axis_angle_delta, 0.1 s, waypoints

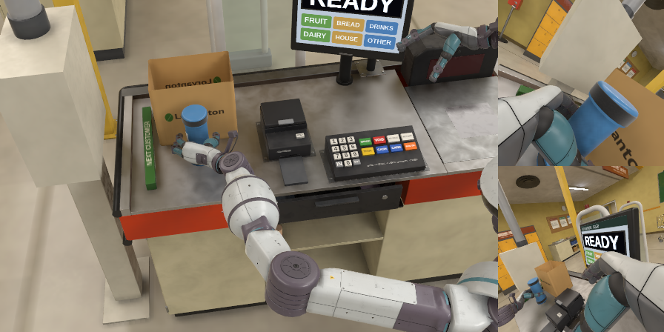R 611 -300 350, 39 68 -62, 91 -37 18, 119, tips 21 -14 152, 30 130 154, 6 130 155. L 1126 118 88, 63 -69 -35, -74 -68 1, 93, tips 22 -2 154, 30 -115 155, 6 -116 154. Camera 139 1031 1328, 45 -53 -72, -79 -61 -5

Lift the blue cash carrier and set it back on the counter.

right position: 0.0 0.1 0.0
left position: 0.6 -0.5 -0.3; rotation: -0.47 -0.68 0.57 0.4; gripper: 9.0; thumb: 0.0 0.1 -0.1; index: 0.0 -0.1 -0.1; middle: 0.0 0.0 0.0
